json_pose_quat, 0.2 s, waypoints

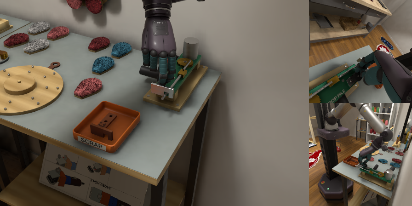R 596 -86 78, 0 -1 -100, -72 -69 1, 0, tips 9 56 116, 24 53 124, 6 60 126, -10 43 56, -22 42 51. Base. Camera 24 -483 519, 64 48 -60, 62 -79 4
{"arm": {"position": [0.596, -0.086, 0.078], "rotation": [0.003, 0.919, -0.394, 0.001], "gripper": 0.000, "thumb": [0.009, 0.056, 0.116], "index": [0.024, 0.053, 0.124], "middle": [0.006, 0.060, 0.126], "ring": [-0.010, 0.043, 0.056], "little": [-0.022, 0.042, 0.051]}, "base": [0.000, 0.000, 0.000]}

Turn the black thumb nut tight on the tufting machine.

{"arm": {"position": [0.599, -0.081, 0.076], "rotation": [-0.001, 0.746, -0.666, 0.000], "gripper": 0.001, "thumb": [0.017, 0.056, 0.118], "index": [0.022, 0.047, 0.122], "middle": [0.005, 0.046, 0.120], "little": [-0.021, 0.041, 0.051]}, "base": [0.000, 0.000, -0.001]}
